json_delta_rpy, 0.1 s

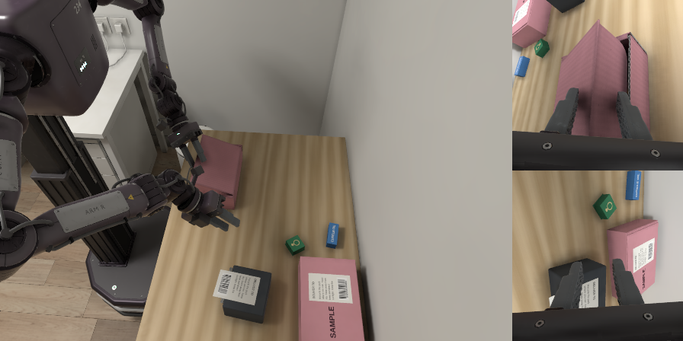R 479 -250 189, 67 -3 -74, 74 -4 67, 33. L 341 27 114, 47 -67 -58, -76 4 -65, 42. Base. Camera 569 -721 1014, -3 62 -78, 100 4 0

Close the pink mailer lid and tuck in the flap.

{"left": {"position": {"x": -1.5, "y": -0.1, "z": -1.3}, "rotation": {"roll": 0.2, "pitch": 3.9, "yaw": 0.0}, "grip": 0.37}}
